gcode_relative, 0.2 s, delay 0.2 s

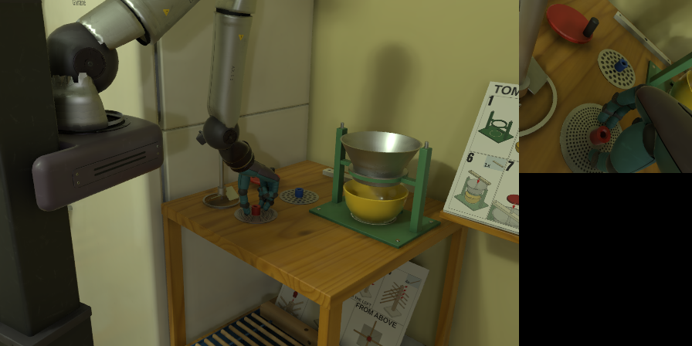R 435 -110 21, 0 0 -100, 96 -29 0, 36, tips 15 21 125, 23 73 125, 6 72 126, -10 40 66, -21 39 60. Base. Camera -482 -649 483, 82 47 -33, 50 -86 1

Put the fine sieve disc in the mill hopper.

G91 G1 X0.0 Y0.0 Z0.0 A0.0 B0.0 C0.0 S19.5
M100 (thumb) 0.1 3.1 0.0
M100 (index) 0.0 -3.6 0.0
M100 (middle) 0.0 -4.5 0.0
